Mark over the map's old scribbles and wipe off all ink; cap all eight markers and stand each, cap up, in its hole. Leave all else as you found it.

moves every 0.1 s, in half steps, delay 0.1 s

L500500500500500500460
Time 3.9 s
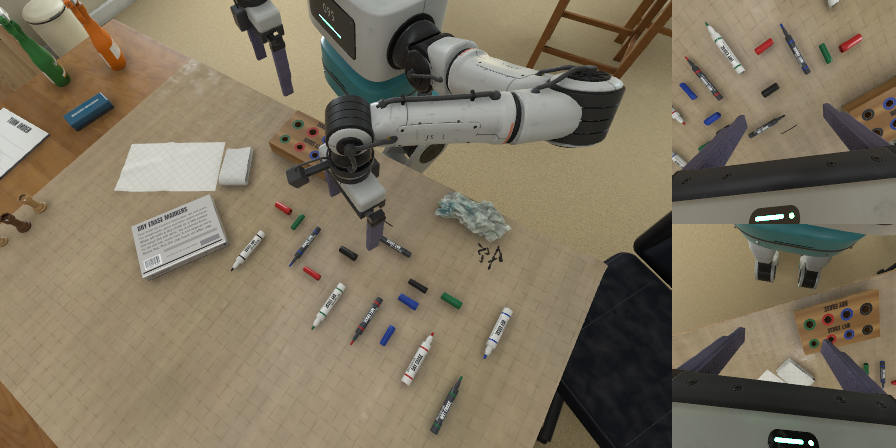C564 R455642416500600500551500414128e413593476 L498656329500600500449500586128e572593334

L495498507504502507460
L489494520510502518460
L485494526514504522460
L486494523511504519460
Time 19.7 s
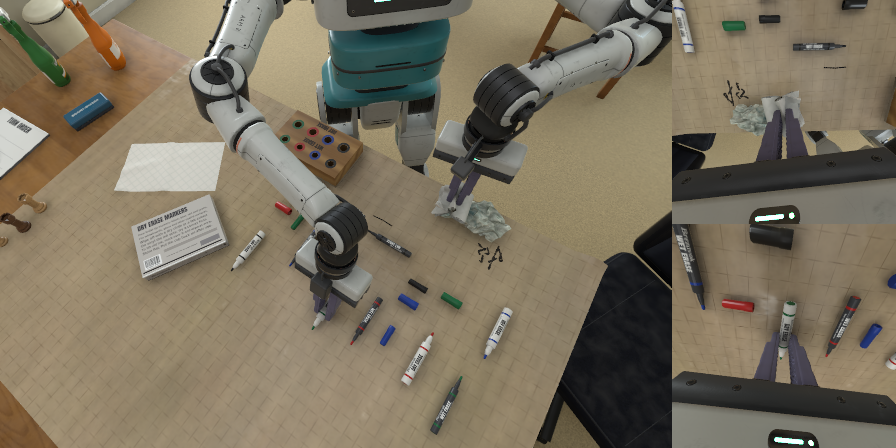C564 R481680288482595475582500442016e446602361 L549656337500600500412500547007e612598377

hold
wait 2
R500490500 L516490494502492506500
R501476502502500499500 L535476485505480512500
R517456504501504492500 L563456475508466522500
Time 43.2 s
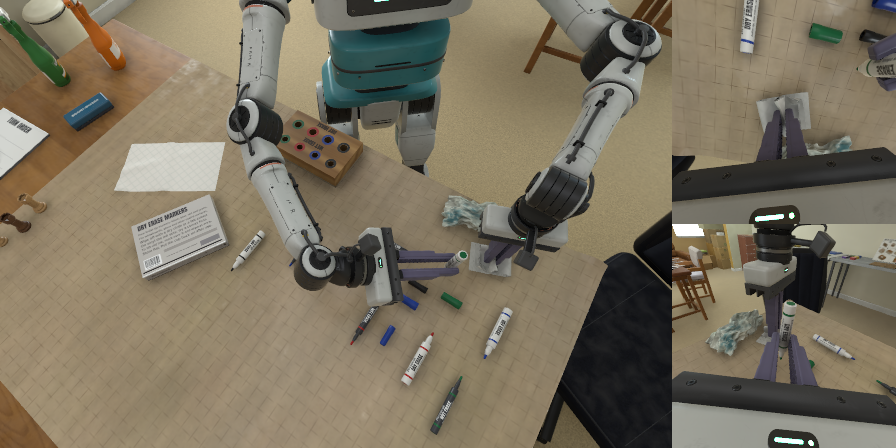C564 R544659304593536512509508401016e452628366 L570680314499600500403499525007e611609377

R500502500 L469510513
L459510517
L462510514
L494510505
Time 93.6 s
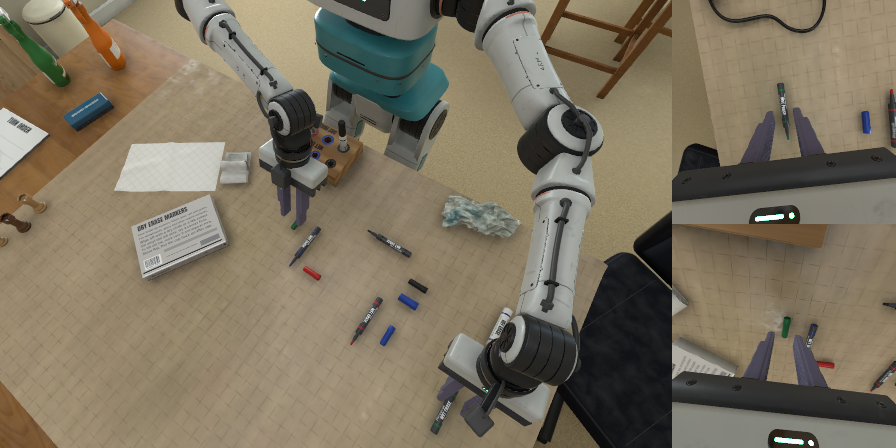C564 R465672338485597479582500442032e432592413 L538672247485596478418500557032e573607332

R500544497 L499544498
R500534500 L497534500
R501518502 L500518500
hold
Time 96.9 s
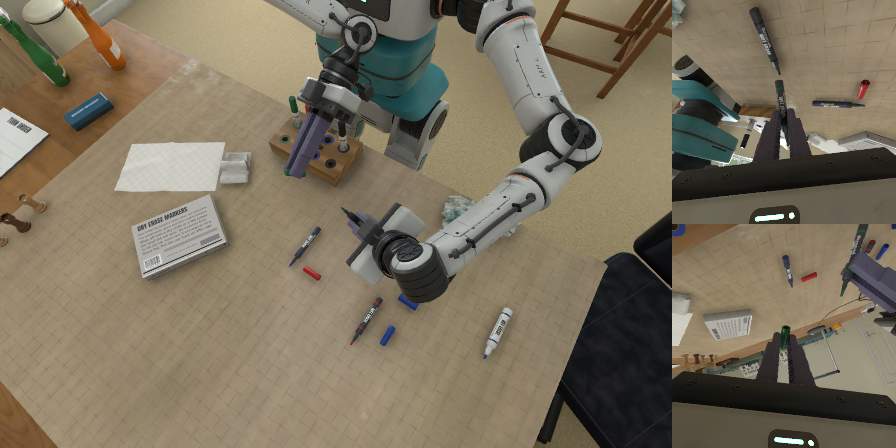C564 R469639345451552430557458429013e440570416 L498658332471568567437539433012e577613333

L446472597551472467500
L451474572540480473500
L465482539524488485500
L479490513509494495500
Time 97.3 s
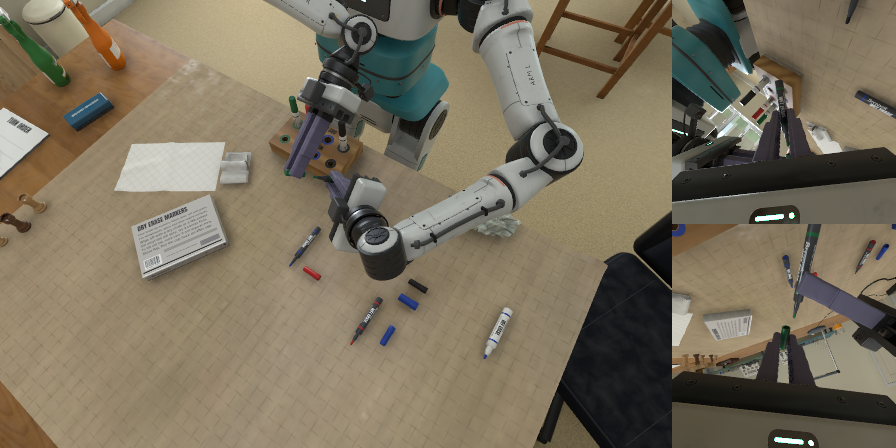C564 R469639345451552430557459429013e440570416 L487652351471549582463573443012e573617334

R500500500 L490494501503498500500
hold
hold
L500500500
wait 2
R503502500 L497500500
R507504502e503510495 L493496498
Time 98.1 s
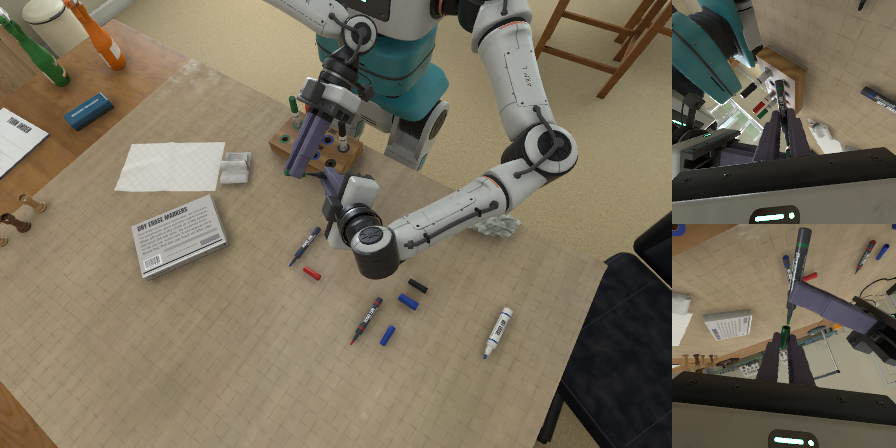C564 R469639345451552430557459429013e440570416 L485651352470548582464574444012e571618333

R511506504e501518492 L489492496
R511508504e502522490 L488490495
R512510505e502522490 L488490495
R512510505e506516492 L488492495
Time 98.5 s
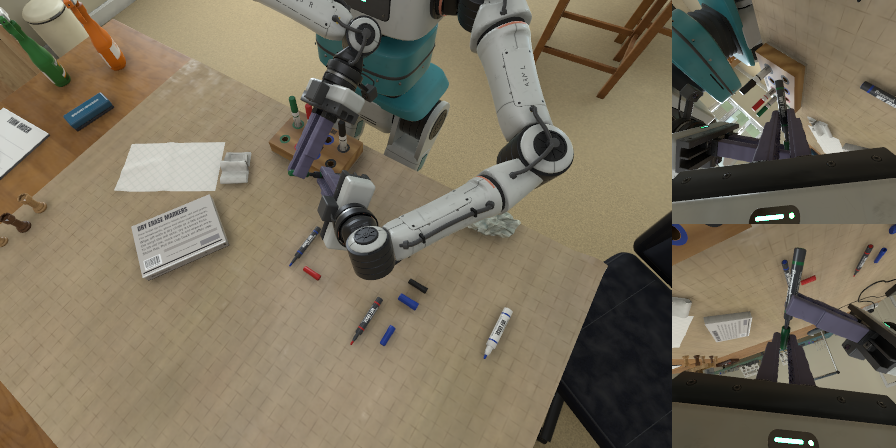C564 R471640346451552430557459429013e440573414 L483650351470548582464574444012e569617333

R510508502 L489492496
R510508502 L492492497
R512508505 L490492498
R508506503 L494494500
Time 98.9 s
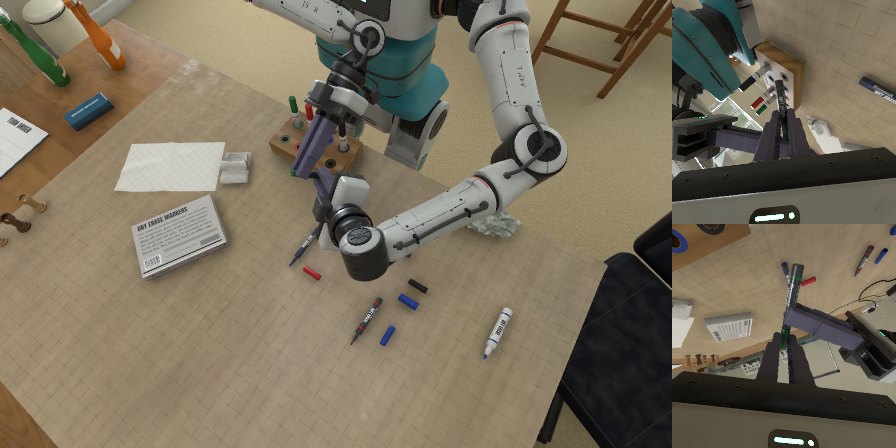C564 R472641346449551430556458429013e441575413 L482649351471548583464575444012e566617333

R506504500 L497498500
L500498500
R504502502
hold
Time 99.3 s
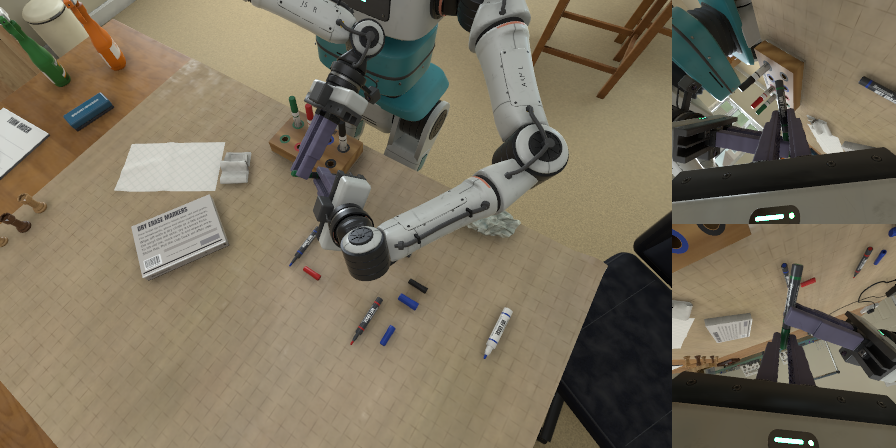C564 R472641346450552430556458429013e441575413 L482649351470548582464574444012e567617333

hold
R503502500503498500516
hold
hold
hold
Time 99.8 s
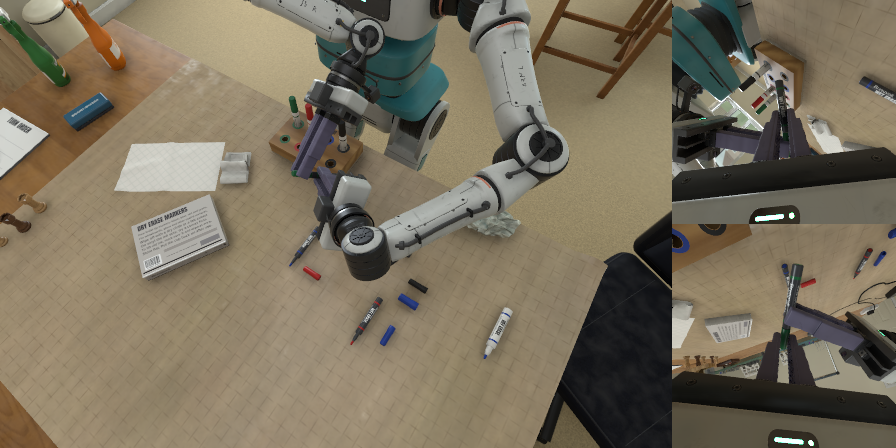C564 R472641346450552431557459429013e440575414 L482649351470548582464574444012e567617333

R501500502500500500500
hold
R500500500
hold
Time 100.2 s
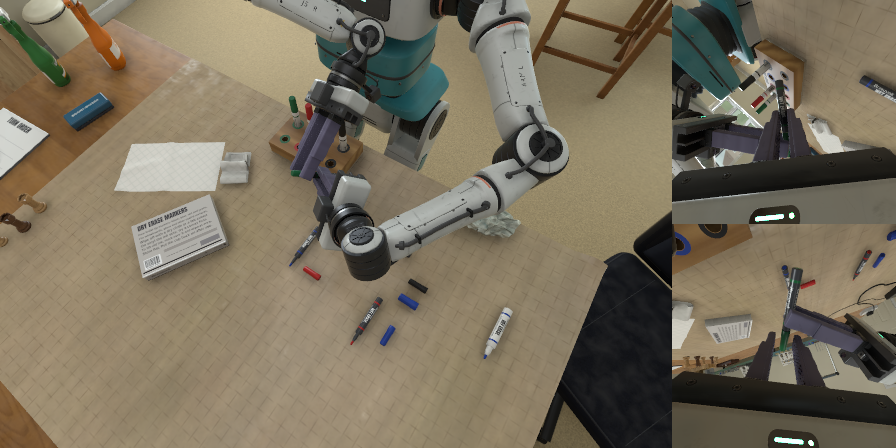C564 R473642346451552431557459429029e441575413 L482649351470548582464574444012e567617333

hold
R502492509
R502484517500500497500 L498500501
R483472526501498492500 L493502504498502504500
R454462529503496485500 L482506510499504511500e498498501
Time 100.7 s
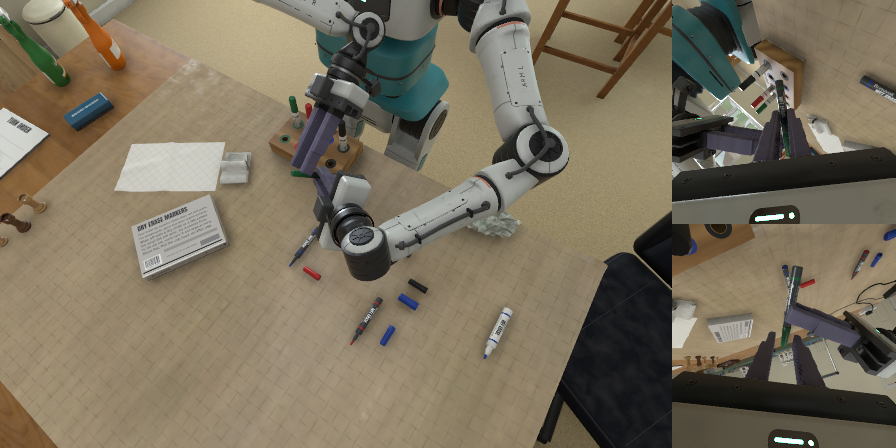C564 R473639349452553430557458429029e440574414 L481649351470548582464574444012e567617333

R424456526506496479500 L466504537495506528500e505512503
R411458519506496476500 L451500569491508548500e518528508
R424468513504496480500 L442496595487510561500
R447478509504496486500 L438492609485510568500
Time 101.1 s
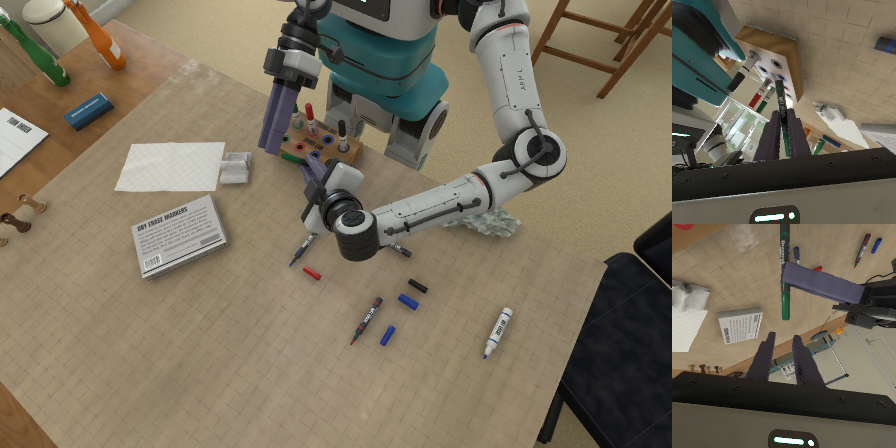C564 R456630354463562431552452429029e418570429 L473650362462543582443559443012e568620334

R474490504 L441490612482508568500
L444494604483506565500
L451504587483504554500
L462516570487502543500
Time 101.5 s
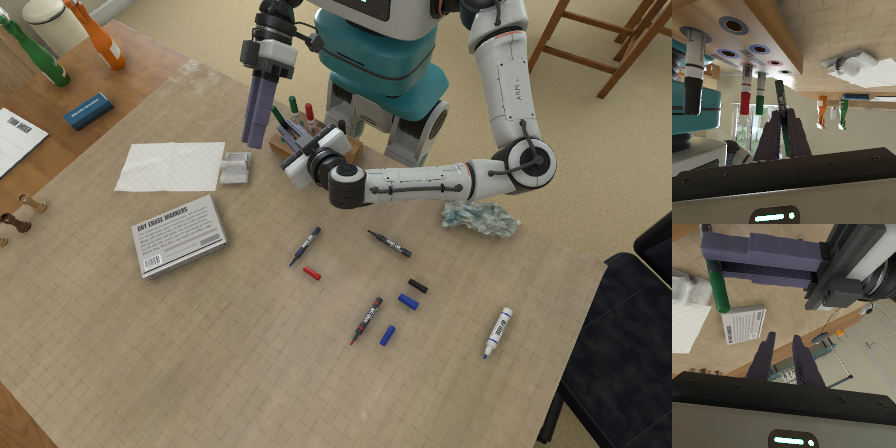C564 R452628355467565431551451429029e409571438 L461649385449532580420516442012e570630337

L477524541493502525500
L490524516498500510500
L497516503
hold
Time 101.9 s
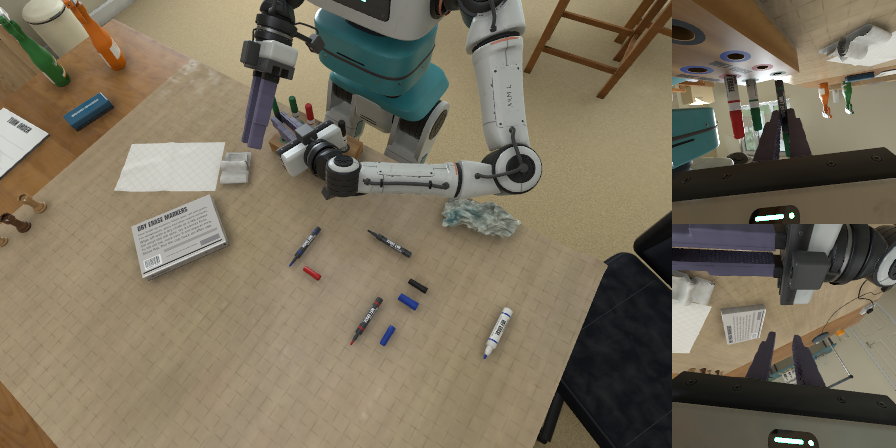C564 R451628355467565431551451429029e409571437 L456653393445527579418501443012e569638341

hold
hold
L500502500
L502506499
L502514499
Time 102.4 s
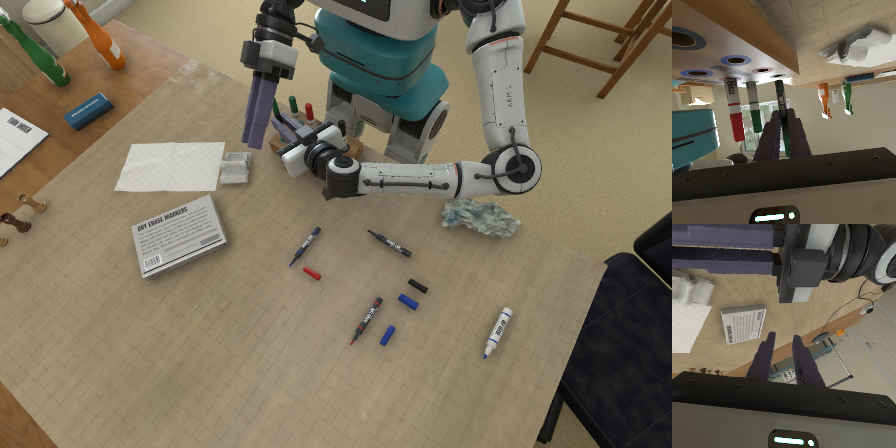C564 R451628355467565431551451429029e410571437 L456654393445527579418501442012e569638341

L500520500
L500528500
L500534500498500501500e498508504
L500534500
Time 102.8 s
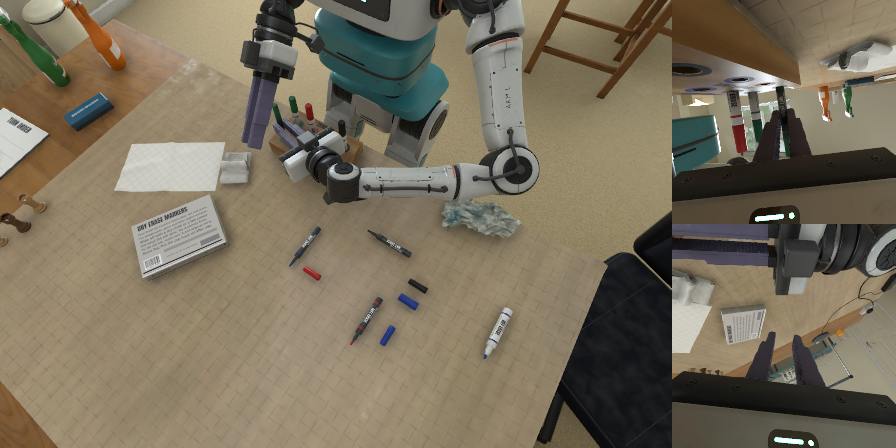C564 R451628355467565431551451429029e410571437 L457659393445527579418501443012e569640342

L500530500
L500518500
hold
hold
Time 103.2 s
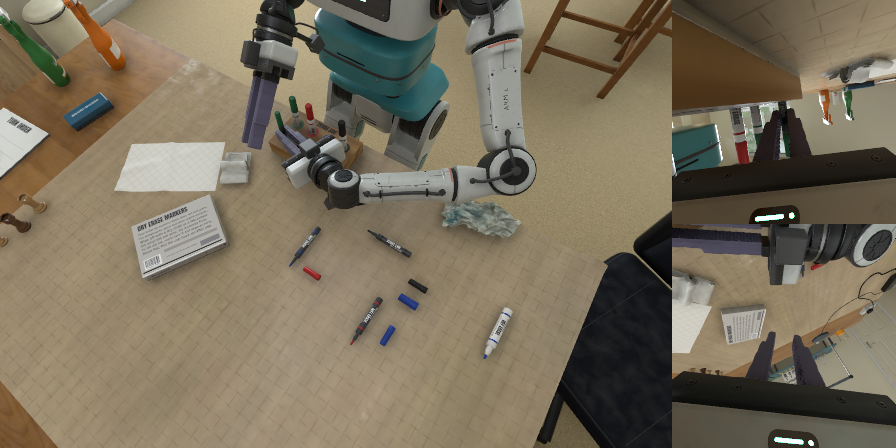C564 R451628355467565431551451429029e410571437 L456664393445527579418500442012e569642343

hold
L500500500500500500517
hold
hold
hold
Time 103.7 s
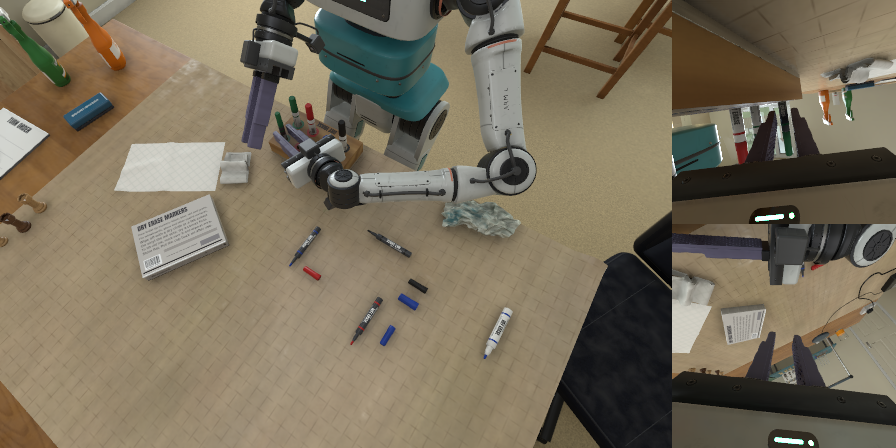C564 R451628355467565431551451429029e410571437 L456664393445527579418500442029e569642343

hold
hold
L508494491
L514486480
L524478466
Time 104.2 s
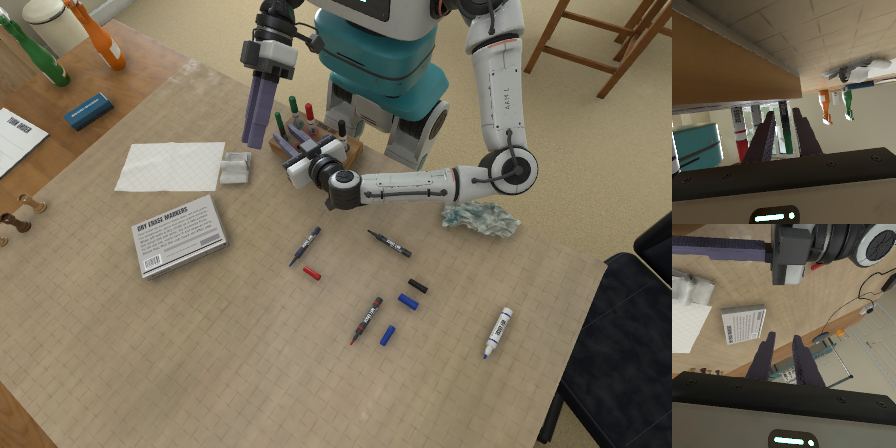C564 R451628355467565431551451429029e410571437 L458663391445527579418500442029e569641343

L530472458
L525476465
L514488480
L505496493
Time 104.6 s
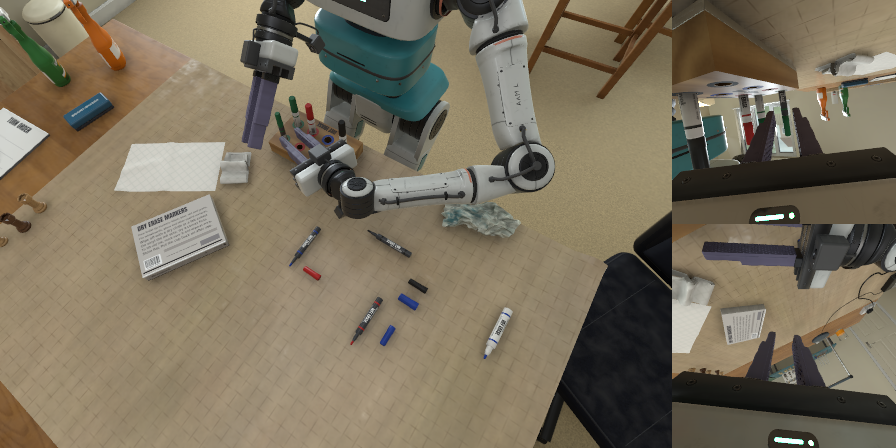C564 R452628355467565431551451429029e410571437 L463658384444527579418500442029e574638342

L500498497
hold
hold
B500500501
B500500509
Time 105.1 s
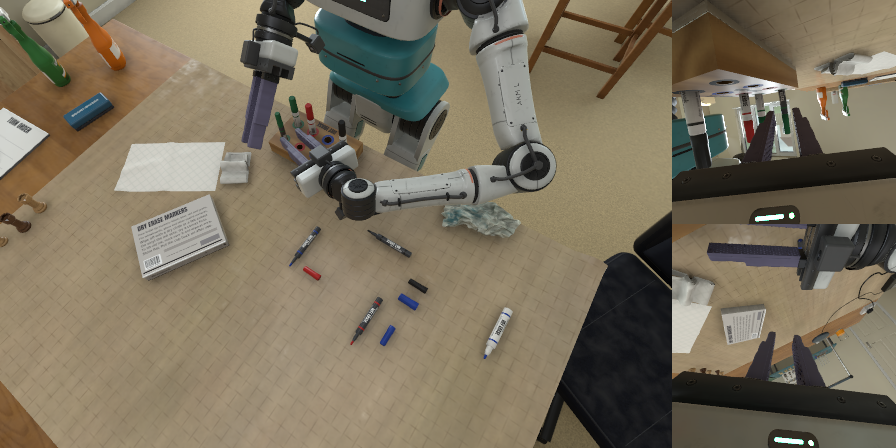C564 R451628355467565431551451429029e410571437 L463658383445527579418500442029e575637341

B500500523
R502500499 B500500538
L503500500 B500500551
R503500500 L503500500 B500500561
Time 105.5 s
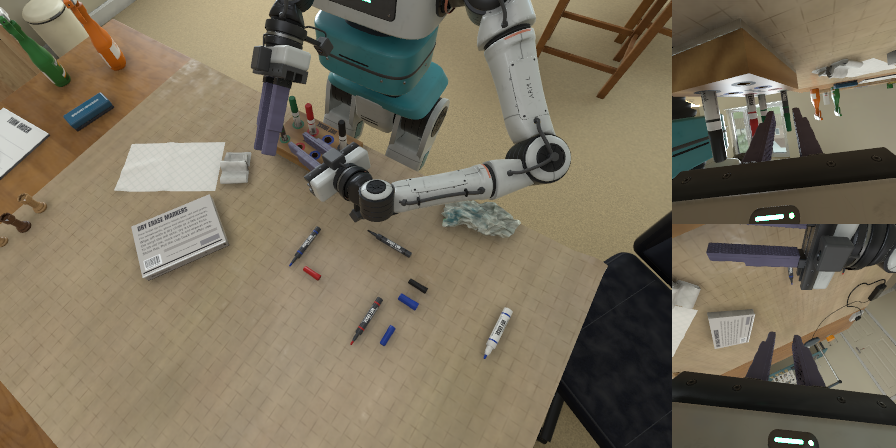C564 R460628349473565429557451434029e411571430 L469658379438527574423500436029e582637345

R503500500 L502500499 B500500567
L502500499 B500500568
B500500565
B500500558
